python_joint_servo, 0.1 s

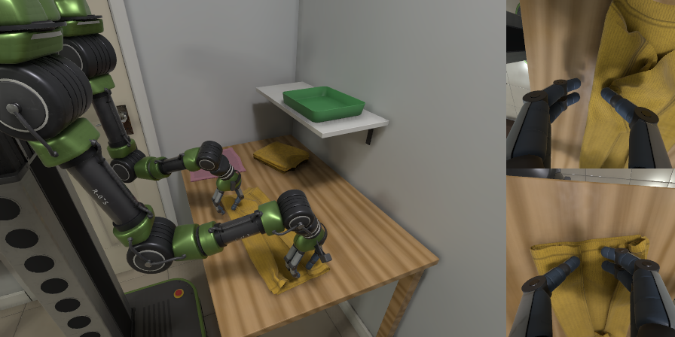R joints 14 10 98 11 -77 160, 548 -318 814, -14 -1 -99, -98 -12 14, 31, tips 0 -24 145, 12 23 147, -12 23 146. L joints -37 -1 112 -22 -86 -140, 414 8 821, -13 -2 -99, 98 12 -13, 29, tips 0 24 146, 12 -22 147, -12 -23 146. Torso joints 600. Base. Camera 269 -746 1457, 27 81 -52, 94 -33 -3
right.servo_j([0.236, 0.171, 1.706, 0.197, -1.348, 2.795])
right.gripper.move(0.031)
right.move_thumb(0.000, -0.024, 0.145)
right.move_index(0.012, 0.023, 0.147)
right.move_middle(-0.012, 0.023, 0.146)
left.servo_j([-0.639, -0.021, 1.953, -0.380, -1.501, -2.440])
left.gripper.move(0.029)
left.move_thumb(0.000, 0.024, 0.146)
left.move_index(0.012, -0.022, 0.147)
left.move_middle(-0.012, -0.023, 0.146)
torso.move(0.600)
base.move(0.000, 0.000, 0.000)

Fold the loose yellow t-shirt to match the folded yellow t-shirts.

right.servo_j([0.236, 0.171, 1.708, 0.193, -1.358, 2.796])
right.gripper.move(0.030)
left.servo_j([-0.637, -0.022, 1.956, -0.373, -1.506, -2.441])
left.gripper.move(0.030)
left.move_index(0.012, -0.023, 0.146)
